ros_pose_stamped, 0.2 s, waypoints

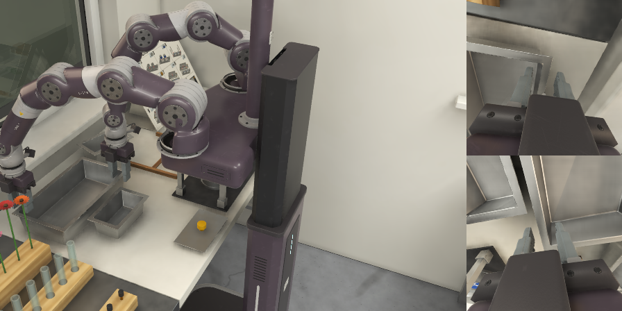R 382 31 859, -1 -1 -100, 100 1 -1, 38. L 552 290 860, 0 0 -100, 100 0 0, 38. Base. Camera -463 1161 1861, 31 -77 -55, -92 -40 4
right_pose: {position: {x: 0.3816, y: 0.0312, z: 0.8591}, orientation: {x: 0.705, y: 0.709, z: -0.005, w: 0.001}}
right_gripper: {position: 0.0382}
left_pose: {position: {x: 0.5521, y: 0.2902, z: 0.8599}, orientation: {x: 0.706, y: 0.708, z: -0.001, w: 0.000}}
left_gripper: {position: 0.0380}
base: {forward: 0.0000, left: 0.0000, turn_left: 0.000}

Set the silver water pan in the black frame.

right_pose: {position: {x: 0.3816, y: 0.0310, z: 0.8572}, orientation: {x: 0.705, y: 0.709, z: -0.004, w: 0.001}}
left_pose: {position: {x: 0.5516, y: 0.2906, z: 0.8581}, orientation: {x: 0.706, y: 0.708, z: 0.000, w: 0.001}}
base: {forward: -0.0002, left: -0.0002, turn_left: 0.000}
